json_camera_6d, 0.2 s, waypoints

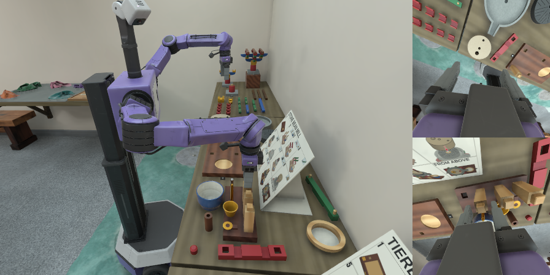R 150 153 788, 4 88 47, -11 48 -87, 45. L 118 -392 1382, 4 88 48, 14 47 -87, 94. Base. Camera 1434, -4 -88 -47
{"right": {"position": [0.150, 0.153, 0.788], "rotation": [0.993, 0.017, -0.116, -0.110, 0.476, -0.873], "gripper": 0.045}, "left": {"position": [0.118, -0.392, 1.382], "rotation": [0.989, -0.100, 0.110, 0.145, 0.471, -0.870], "gripper": 0.094}, "base": [0.000, 0.000, 0.000]}

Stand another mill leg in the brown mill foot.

{"right": {"position": [0.151, 0.172, 0.799], "rotation": [0.993, 0.015, -0.117, -0.110, 0.476, -0.872], "gripper": 0.045}, "left": {"position": [0.118, -0.392, 1.382], "rotation": [0.989, -0.100, 0.111, 0.145, 0.471, -0.870], "gripper": 0.094}, "base": [0.000, 0.000, 0.000]}
